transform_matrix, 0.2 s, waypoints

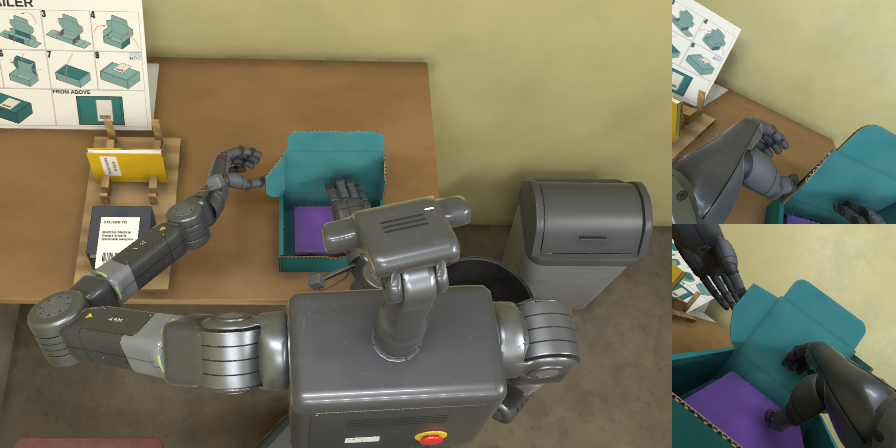R 456 30 884, 70 13 -70, 69 13 71, 70, tips 15 5 124, 21 90 125, 4 90 125, -12 91 122, -28 93 108. L 510 179 959, 33 -85 -42, -93 -36 0, 40, tips 15 -21 125, 21 -75 126, 4 -75 126, -13 -76 121, -27 -78 109. Base. Camera -437 169 2420, 48 -8 -87, -7 -100 5
right matrix: -0.185 0.688 0.701 0.456 0.983 0.130 0.132 0.030 -0.001 0.714 -0.701 0.884; gripper: 0.070; thumb: 0.015 0.005 0.124; index: 0.021 0.090 0.125; middle: 0.004 0.090 0.125; ring: -0.012 0.091 0.122; little: -0.028 0.093 0.108
left matrix: 0.146 -0.934 0.327 0.510 -0.389 -0.358 -0.849 0.179 0.909 -0.004 -0.416 0.959; gripper: 0.040; thumb: 0.015 -0.021 0.125; index: 0.021 -0.075 0.126; middle: 0.004 -0.075 0.126; ring: -0.013 -0.076 0.121; little: -0.027 -0.078 0.109
base: 0.000 0.000 0.000

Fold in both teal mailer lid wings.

right matrix: -0.187 0.695 0.694 0.455 0.982 0.133 0.131 0.029 -0.002 0.706 -0.708 0.876; gripper: 0.089; thumb: 0.017 -0.013 0.120; ring: -0.012 0.095 0.122
left matrix: 0.092 -0.974 0.205 0.502 -0.412 -0.225 -0.883 0.161 0.906 -0.003 -0.422 0.958; gripper: 0.042; thumb: 0.014 -0.018 0.124; ring: -0.013 -0.075 0.121
